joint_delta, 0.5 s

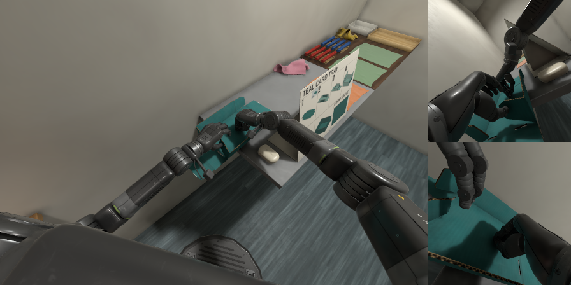R joints 60 11 -75 53 81 -29 -25, 610 40 816, 15 20 -97, 58 78 25, 0, tips 14 45 120, 23 51 126, 3 49 124, -13 51 122, -27 53 110. L joints 6 25 -28 110 10 -22 15, 489 86 873, 59 -32 -74, -66 35 -67, 38, tips 14 -20 125, 21 -73 126, 4 -73 125, -12 -73 122, -28 -75 109. Torso joints 329. Base. Head 14 52. Camera 72 19 1412, 58 15 -80, 24 -97 0

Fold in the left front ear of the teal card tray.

R497498500494503499494500t499498501i499499500m499503502r500500500l500501500 L515414503462443476488498t500498499m500500500r500501500l500501500 B500500500
